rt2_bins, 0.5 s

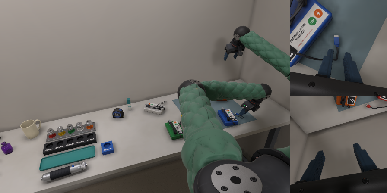R 1028 -441 288, 45 -10 -89, 10 99 -6, 60. L 752 -385 33, 36 10 -93, 24 -97 -1, 22. Camera -66 406 845, 82 -18 -54, -26 -96 -8

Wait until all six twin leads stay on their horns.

0 128 129 128 128 128 128 117 128 128 116 128 127 129 204
